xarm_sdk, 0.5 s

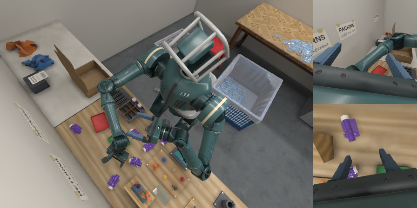R 543 16 105, 30 8 -95, 26 -97 0, 68. L 401 12 433, 47 -88 -7, -84 -42 -34, 110. Base. Camera 576 217 1098, -41 -28 -87, -71 70 11
right.set_servo_cartesian([543.4, 15.8, 104.9, -179.8, -18.1, 14.8])
right.set_gripper_position(527)
left.set_servo_cartesian([401.2, 11.7, 433.0, -101.7, -69.7, -140.9])
left.set_gripper_position(850)
base.move(0.0, 0.0, 0.0)

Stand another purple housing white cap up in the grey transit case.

right.set_servo_cartesian([616.3, 71.4, 82.1, -180.0, -36.2, 18.5])
left.set_servo_cartesian([401.1, 11.8, 433.1, -101.7, -69.7, -141.0])
